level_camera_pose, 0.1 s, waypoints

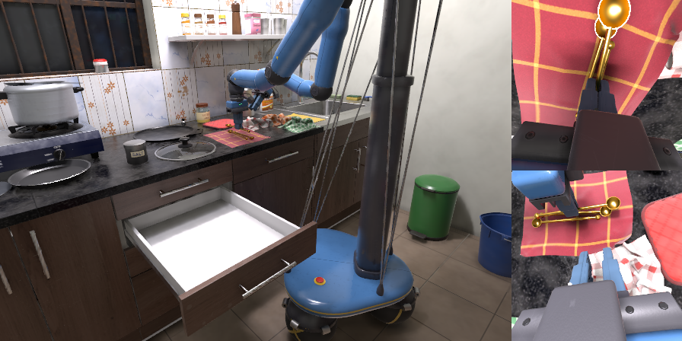R -24 270 1535, -51 73 -45, -66 0 75, 19. L -94 337 1414, 0 100 0, 78 0 62, 5. Base. Camera 1182, -1 37 93, 100 4 0
R494567634449573455434500575019 L476584603500600500578500562005 B500500500

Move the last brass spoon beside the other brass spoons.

R494568634450574456434500575019 L479585607500600500581500559005
